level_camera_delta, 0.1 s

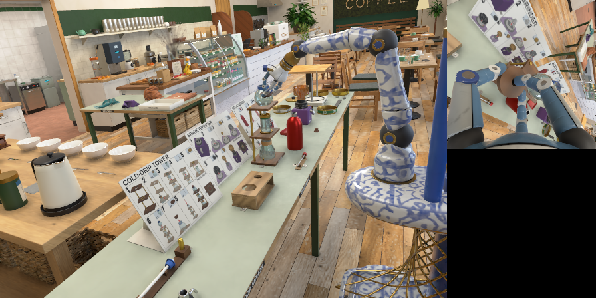R 158 313 1502, -59 70 39, 19 -35 92, 40, tips 0 -38 146, -6 -3 139, -34 20 147. Base. Camera 1535, -4 36 93, 99 12 0

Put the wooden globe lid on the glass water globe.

R522476547500511501485t500511497i500500501m511485496 B500500500
